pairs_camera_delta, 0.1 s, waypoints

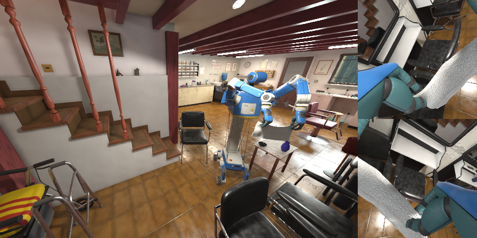R 678 53 953, 4 73 68, -15 68 -72, 2, tips 16 29 125, 17 47 124, 4 46 125. L 880 68 925, 4 73 68, 15 -68 72, 2, tips 14 -35 125, 22 -51 126, 2 -53 126. Base. Camera 1580, 1 -92 -39

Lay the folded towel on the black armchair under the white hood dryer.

R: position x=+1 y=-1 z=+0 rotation rx=+0.3 ry=-0.1 rz=+0.2 grip=-2 thumb thumb_x=+2 thumb_y=+22 thumb_z=-7 index index_x=+2 index_y=-11 index_z=-5 middle middle_x=+1 middle_y=-4 middle_z=-3 | L: position x=+1 y=+0 z=+0 rotation rx=+0.2 ry=-0.1 rz=+0.1 grip=-2 thumb thumb_x=+6 thumb_y=-37 thumb_z=-17 index index_x=-4 index_y=+24 index_z=-12 middle middle_x=+3 middle_y=+13 middle_z=-7 | base forward=+84 left=-3 turn_left=-0.7
